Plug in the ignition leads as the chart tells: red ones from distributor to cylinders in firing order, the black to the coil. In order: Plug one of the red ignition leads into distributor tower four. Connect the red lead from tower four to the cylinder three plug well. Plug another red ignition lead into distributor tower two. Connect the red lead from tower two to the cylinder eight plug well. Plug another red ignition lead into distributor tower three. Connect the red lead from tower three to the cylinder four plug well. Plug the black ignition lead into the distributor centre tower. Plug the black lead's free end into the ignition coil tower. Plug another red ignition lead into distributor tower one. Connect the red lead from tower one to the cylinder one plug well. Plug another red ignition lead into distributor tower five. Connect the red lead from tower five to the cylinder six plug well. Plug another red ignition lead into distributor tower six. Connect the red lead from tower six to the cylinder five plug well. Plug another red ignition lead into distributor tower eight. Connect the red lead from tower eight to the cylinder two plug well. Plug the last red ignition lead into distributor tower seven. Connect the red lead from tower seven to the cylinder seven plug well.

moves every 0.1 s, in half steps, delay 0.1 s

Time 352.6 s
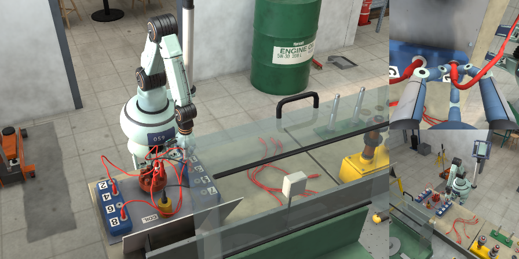C537 R482798590496600504496496600008t500486645i510508644m493506643e465658622

Rt500522488m523484482
Rt500523487i473483480m524484481
Rt500524486i472482478m525483479
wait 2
R498516502496500496500t500521488i475484482m522485483
R496508502492500492500t500509495i488491492m509492493
R498506502t500496501i505501501m493502502
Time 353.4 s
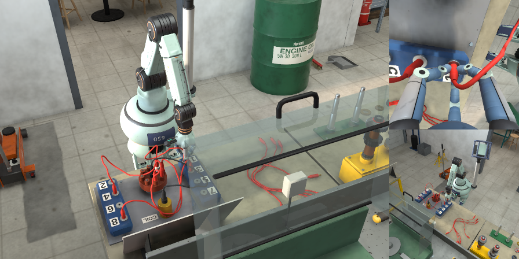C537 R482798590498600501496499600008t500485645i510508644m493506643e464658623

R500504500500500496500t500491502i511505503m487506503
Rt500491501i512506503m485507503
Rt500492501i512505503m489505503
R498494500t500498500m496502501
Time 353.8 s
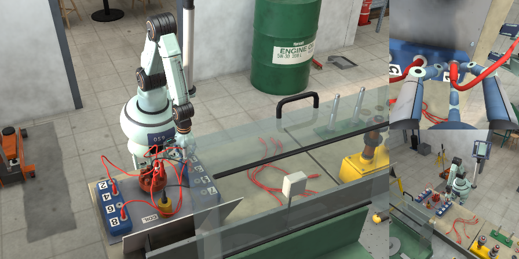C537 R482798590500600500496500600029t500477646i519512646m481511646e463657624

R498486500i506502501
R500466500i503501500
R500444500i501500500
R500412500
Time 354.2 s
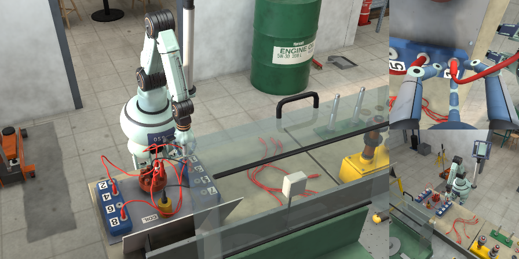C537 R482792590500600500496500600036t500476646i525514647m479512647e461655627

R500388500i499499500
R506376498500502500500i498499500
R516380493500506502500i497498500
R545402480500514500500
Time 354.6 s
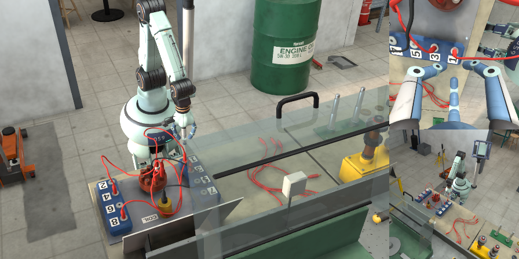C537 R483768590501600499497501600035t500476646i524513647m479512647e452647644

R577432466502524498500i498499499
R602470455502530498500i498499499
R614504451500534498500
R614526451500538496500
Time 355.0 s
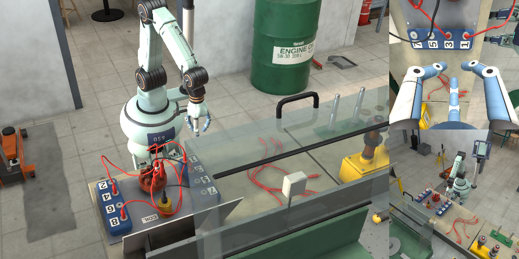C537 R501756583501600499516500599033t500476646i521512646m479512647e454647645

R612538451498538496500
R610548451498536496500
R606556453498536494500
R602560455498536494500
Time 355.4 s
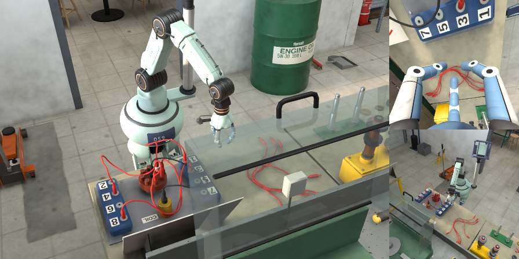C537 R525764572502600499543500590033t500476646i521512646m479512647e470657629

R600562457498536496500
R602566457496536496500
R604566455496536494500
R602566455496538494500
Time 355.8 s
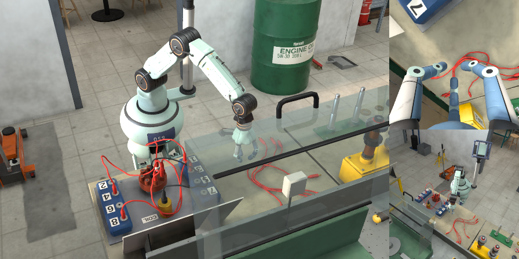C537 R548777563504600496566500575033t500476646i521512646m479512647e486672618

R598564455496536496500
R592560458496532496500
R582554464496530496500
R565544471498524498500
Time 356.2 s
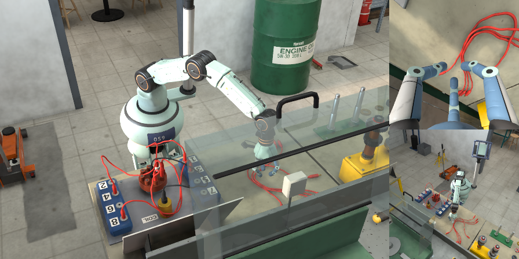C537 R569790554504600494583500556033t500476646i521512646m479512647e502694610

R545532478498516498500
R524518489498508498500
hold
hold
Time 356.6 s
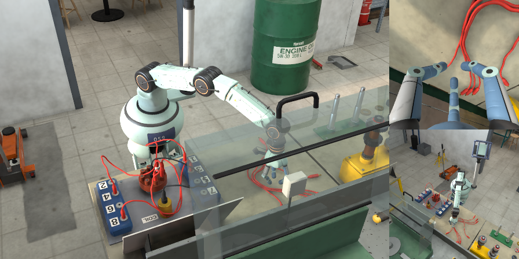C537 R577795550504600493588500547033t500476646i521512646m479512647e509710607

R500502498
hold
hold
hold
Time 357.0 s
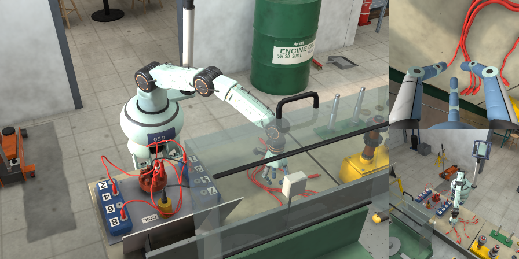C537 R577796550504600492588500547033t500476646i521512646m479512647e509711607

hold
R500502500t500501500m501499500
R502514500500496500500t500503499i496498499m505497498
R504530500502492500500t500512495i485492493m515491493
R508544500502488502500t500504499i494497498m506497498
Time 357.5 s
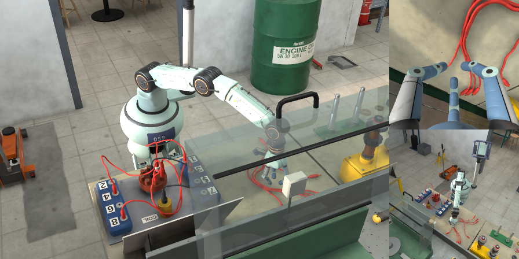C537 R577797550504600492587500548031t500477646i520511646m480512646e509711607

R508552498502484502500t500511496i486492493m514492493
R508554498502486502500t500497502i502501502m498501502
R506552498502488502500t500495503i507504504m493504504
R506544500
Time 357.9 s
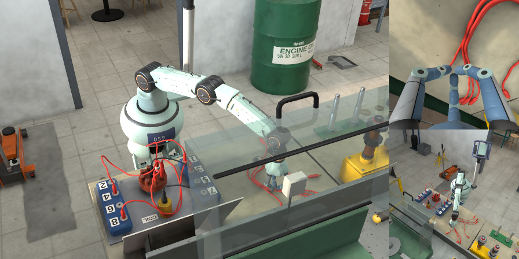C537 R578807550503600495582500557006t500486643i508505641m492505641e511722606

R504536500
R502526500
R500520498500498500500
hold
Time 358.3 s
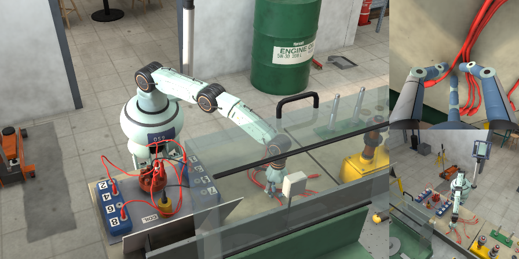C537 R579815550503600495580500560025t500479647i517510646m482510646e512730605

R500512498500500500500
hold
Ri502501502
Rt500506500i498499502m504498500
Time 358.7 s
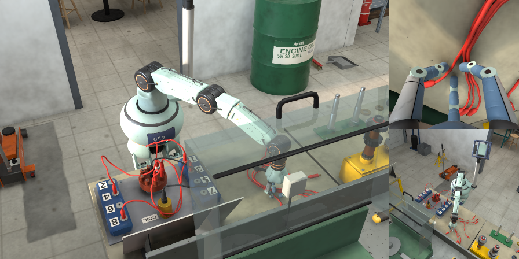C537 R579815550504600496580499560025t500479647i517510645m482510647e512732605

R500508498i498499501
R500506498t500506500i497498501m504497500
R500506498t500506500i502501500m505497500
Rt500506500i502501500
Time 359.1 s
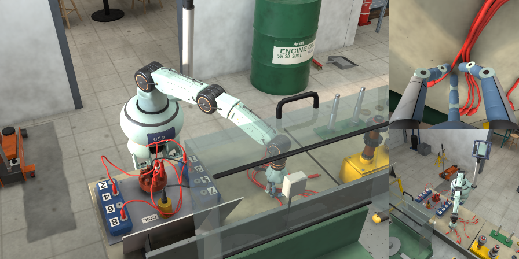C537 R579815550503600496580499560017t500485647i516509647m486508647e512731605

Rt500506500m505498500
Rt500506500m505497500
Rt500506500m505497500
Rt500506500m505497500
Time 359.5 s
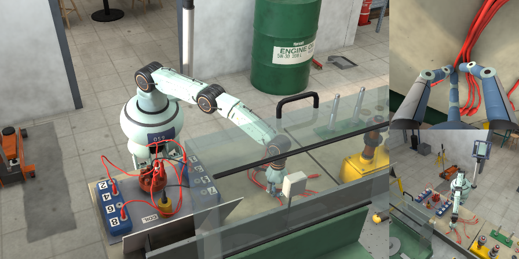C537 R579815549503600496580500560010t500492647i517510646m491505647e512731605

Rt500507499m506497499
Rt500507499m507496499
Rt500508496i496497498m508495495
Rt500518489i483490491m521487485
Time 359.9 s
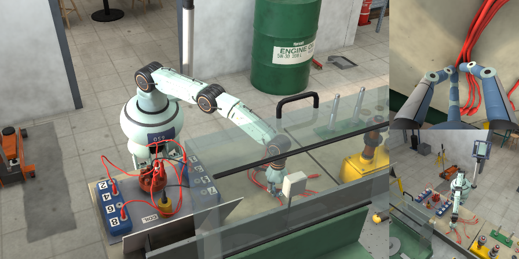C537 R579815549503600496580500560007t500495649i518511646m493505649e512731605

Rt500527481i472483481m531481472
Rt500528480i473484480m534479469
Rt500526481i479488484
hold
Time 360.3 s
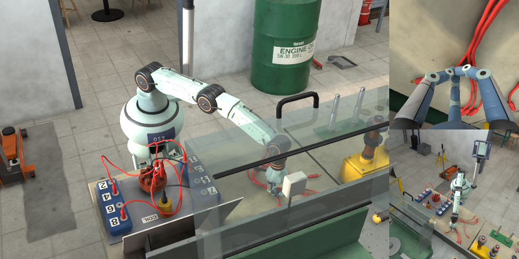C537 R579815549503600495580500560000t500499646i507505641m495507648e512731605

hold
R494506504
R486504509502498500500
R475504513502496502500
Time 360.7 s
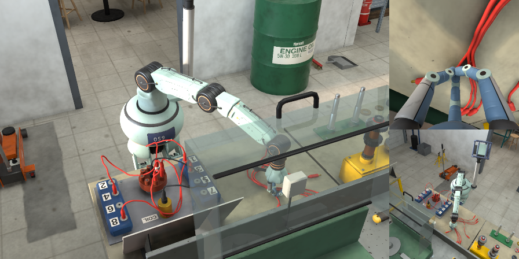C537 R579815549504600495580500560000t500499646i507505641m495507647e512729605

R467506516502494502500
R463506518502494502500
R459506520502494502500
R457504520502492504500
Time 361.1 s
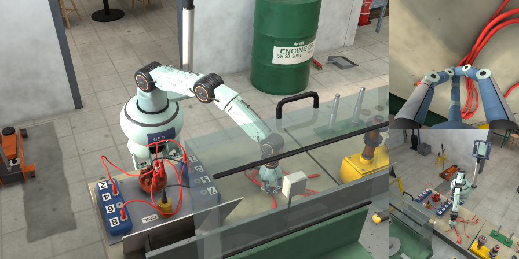C537 R572815553503600496577500564000t500499646i507505641m495507647e510718605

R457504518502492504500
R457506518504494502500
R457506520504494502500
R457506520502492504500
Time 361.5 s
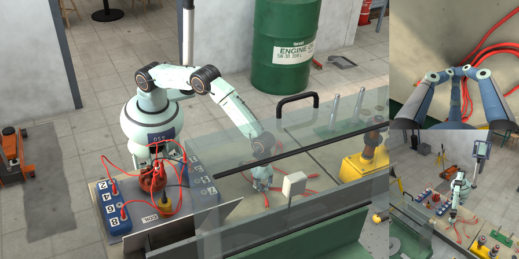C537 R563815557503600498574499568000t500499646i507505641m495507647e506708605

R457504520502492504500
R457504520502492504500
R459506518502494504500
R465506516502494502500
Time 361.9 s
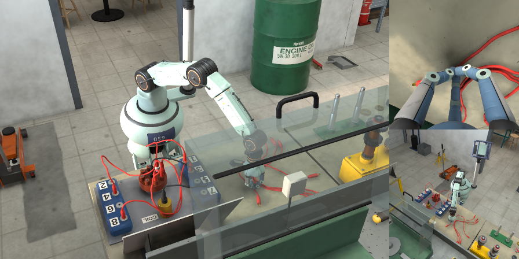C537 R555815561501600499569500572000t500499646i507505641m495507647e502700606

R473504513502496502500
hold
R494506502
hold
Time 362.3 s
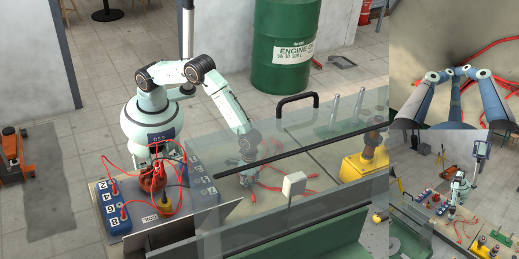C537 R551815562501600499568500574000t500499646i507505641m495507647e500696606

hold
hold
R496502502t500521484i483489487m529479473
R496500502t500504493i494495496m513489487
R498496500t500484499i508504503m492501497
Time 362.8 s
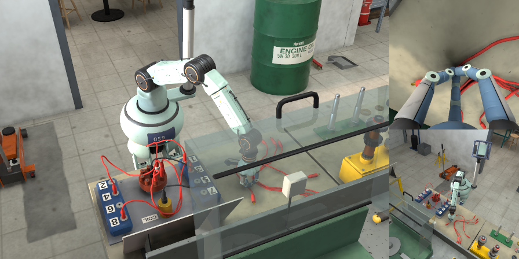C537 R550815563501600499568500574000t500499646i507505641m496507647e500696606

R500490500t500480500i514507505m484506499
R500480500t500481502m484506502
R500472500t500489502
R500456500m495502501
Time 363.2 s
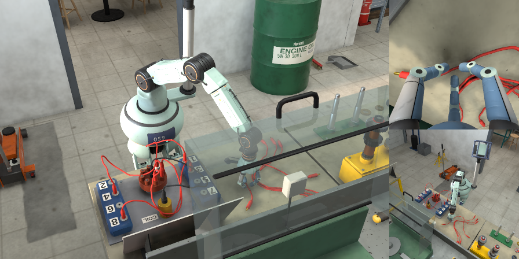C537 R550812563500600500568500574026t500478646i519510646m482511646e500695607

R500440502500502500500i501501501
R502410510500510500500
R507394520500522500500
R513418531500540500500
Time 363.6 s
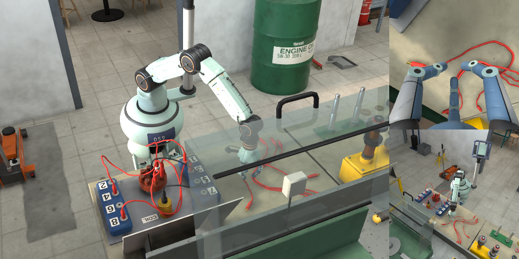C537 R551796564501600499572500570032t500476647i521512647m480512647e496686611

R516456541502556500500
R520484545502562500500
R520498547500562500500
R518506547500562500500
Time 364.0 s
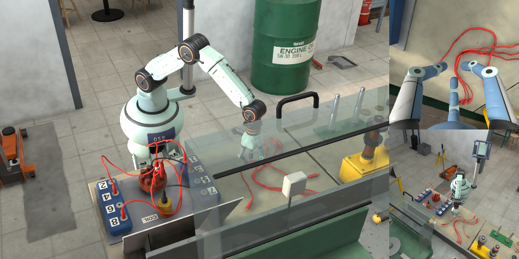C537 R554787573500600499594500535032t500476647i521512647m480512647e495679617

R518506547500562500500
R518506547502562500500
R518504547502562498500
R516506545500562498500
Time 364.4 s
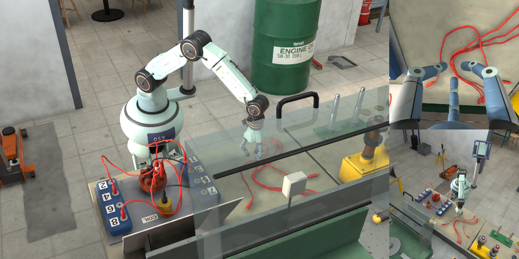C537 R558788584500600500599500488032t500476647i521512647m480512647e497677622

R516506547500562500500
R516506547500560500500
R516506547500562498500
R516504547500562498500
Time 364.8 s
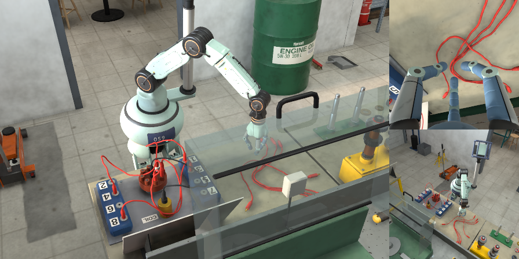C537 R562790594500600499583500444032t500476647i521512647m480512647e499676626

R516504547502562500500
R518504547502562500500
R516506547500562498500
R514506547500562498500
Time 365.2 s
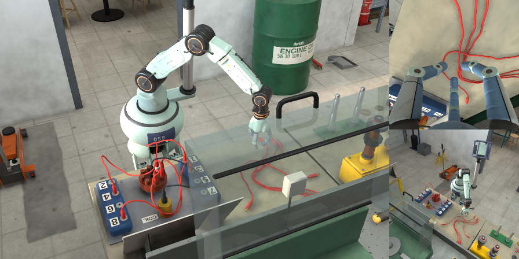C537 R566790605500600500548500412032t500476647i521512647m480512647e501675630

R514504547500562500500
R516504547500562500500
R516506549500560498500
R516506549500560498500
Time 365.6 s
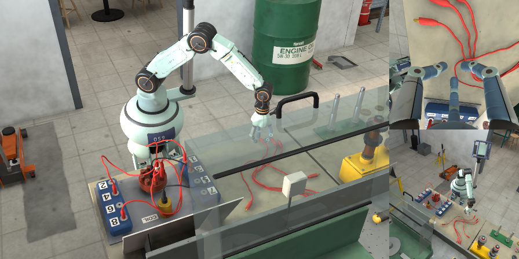C537 R569792615500600499502499400032t500476647i521512647m480512647e504675635

R514506549502562500500
R514506549502564500500
R516506549500562498500
R516504549500562498500
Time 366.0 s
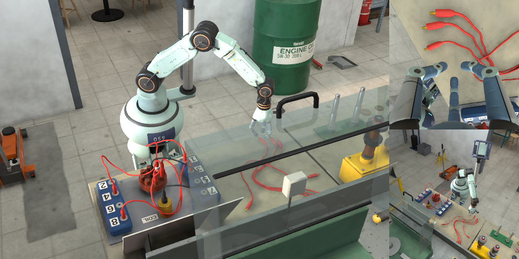C537 R572793626500600500457500410032t500476647i521512647m480512647e506675640

R516504549500560500500
R514504545500556500500
R514504541500550498500
R511504532500540498500
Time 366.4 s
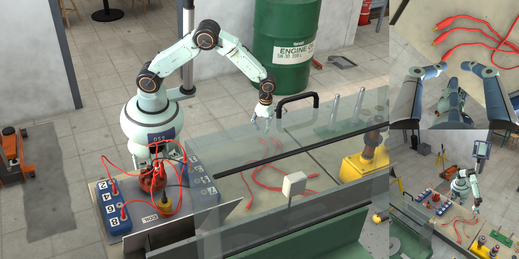C537 R576794637500600499422499437032t500476647i521512647m480512647e509676645

R507502522502528500500
R503502512502514500500
R500500504500504500500
R500500500
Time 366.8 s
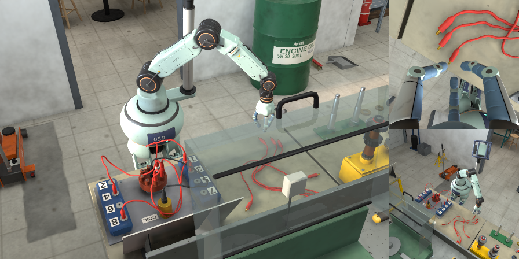C537 R577794641500600500412500452032t500476647i521512647m480512647e510676647

hold
hold
R500500500500508500500t500498500i502501500m498501500
R502500500500514500500
R502500500500510500500
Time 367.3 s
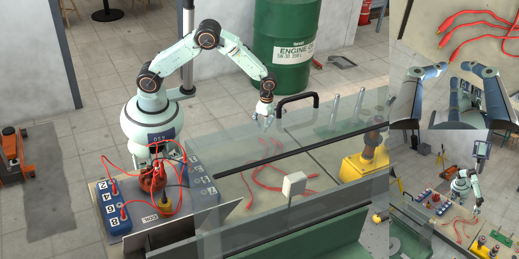C537 R577794641500600500411500454032t500476647i521512647m479512647e510677647

hold
hold
hold
hold
R498516498500498500500
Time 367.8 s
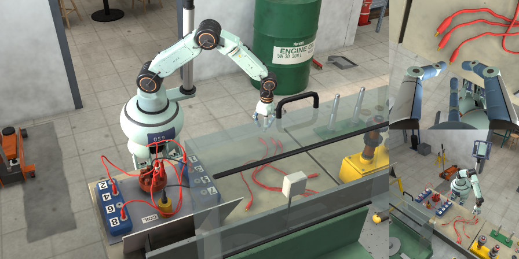C537 R577794641500600500409500458036t500474647i523513647m478513647e510677647

R498532496500496500500
R498546494500494500500
R496556494500494500500
R496558496500494500500
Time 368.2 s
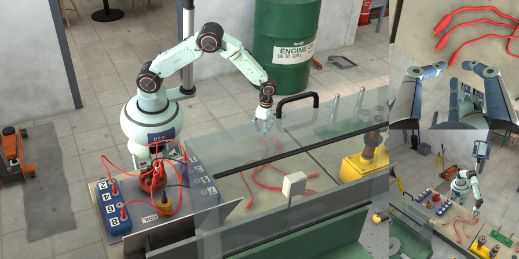C537 R577802640500600500411500455036t500474647i523513647m478513647e513680646

R498554496
R498546498500498498500
R500538500500498498500
R500528500
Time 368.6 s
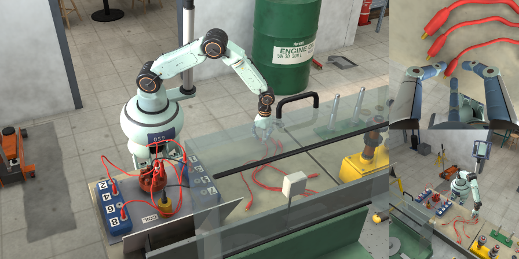C537 R576814640500600500412500453036t500474647i523513647m478513647e517686645

R500520500
hold
hold
Rt500505500i496498500m503498500
hold
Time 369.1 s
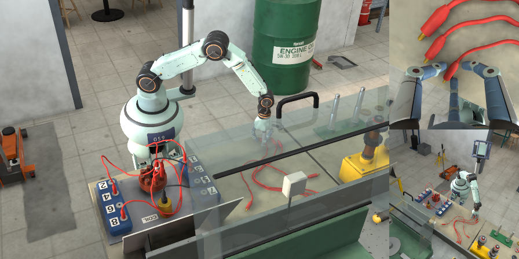C537 R576816639500600500412500452036t500474647i523513647m478513646e518688644

R498506500t500505500i496498500
Rt500505500i496498500m503498500
Rt500505500i496498500m503498500
Rt500505500i496498500m503498500
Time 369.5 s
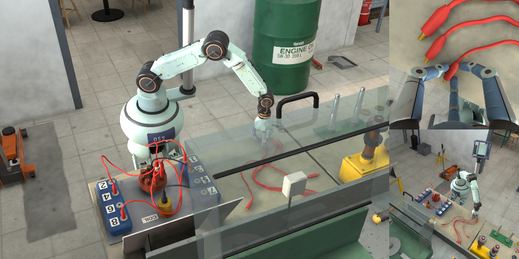C537 R576816640501600500412501452026t500480647i518511647m481511646e518688644

Rt500499500i496497500m504498500
Rt500499500i496497500m499500500
Rt500510496i489493494m511494495
Rt500521490i478488486m522488487
Rt500528484i471483477m530483478
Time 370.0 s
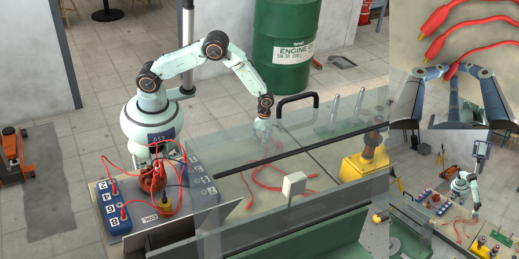C537 R576816639501600500412500452021t500481647i514508647m483509646e518688644

Ri474482479m523484482
Rt500527484i477481480m516485487
Rt500526485i479480481m512484489
hold
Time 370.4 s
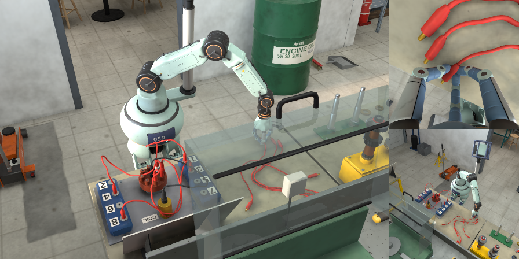C537 R576816640501600500412501452010t500483646i508509644m495508641e518688644

Ri480479481m512483489
hold
hold
R498478496500498502500t500526484i481478481m510483489
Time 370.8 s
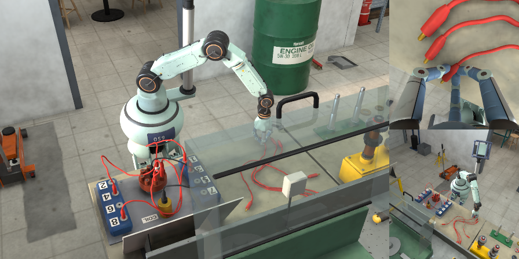C537 R576816640501600500412501452009t500483646i508509644m495507642e518688644

R498448490500494502500
R493414474500484500500t500527484i481478482m509483490
R486392459500474500500
R483386445500464502500
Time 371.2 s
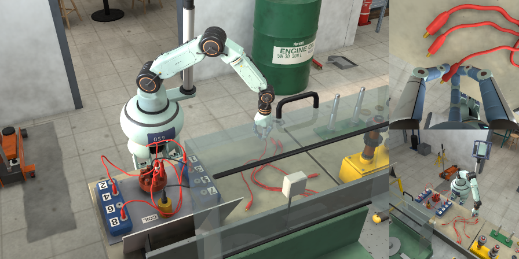C537 R575806637501600500415500447009t500483646i509508644m494507642e514682644

R483392437500458502500i482477482m508483491
R483394433500458502500
R481396431498456502500t501528483i483477482m507483492
R483398431498456502500
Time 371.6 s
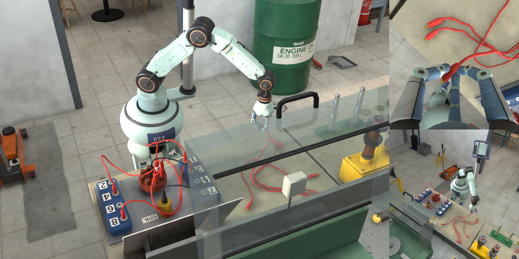C537 R572781623500600500434501424009t500483646i508508644m494507642e501670640

R483396431500456502500m506483492
R481396433500456500500
R481396433498456498500t501528482i484476482m505483492
R481394437496460492500
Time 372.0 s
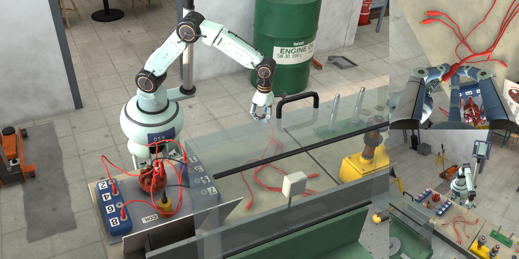C537 R568758608501600500464500407009t500483646i508508644m494507642e491664638

R481392439495464484500t501529482i485476483m504483493
R479390445497470474500
R480390447496476464500t501529482i485476483m503483494
R480392453496480456500
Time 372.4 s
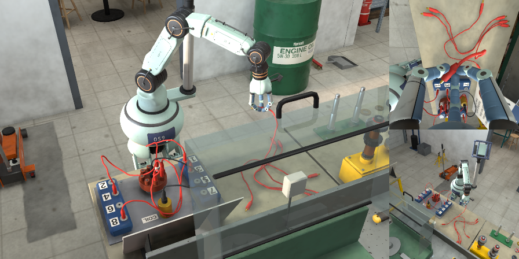C537 R564734595514599499490500400009t500482646i509508644m494506642e480657637

R480398459498484454500t501529481i486475483m502483494
R482402461500486452500
R484402459502486452500t501529481i486476483m501482494
R482402459504486452500
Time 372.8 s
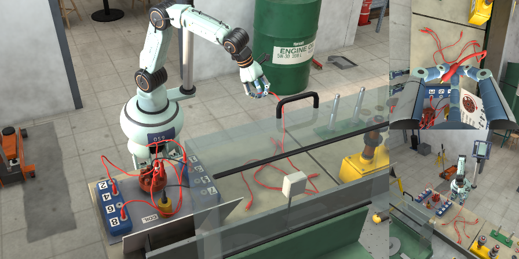C537 R560710585547588501503500400010t500482646i509507644m493506642e465651640

R484402459506488450500
R484402459506488450500
R486406459506486452500
R488414463508488456500
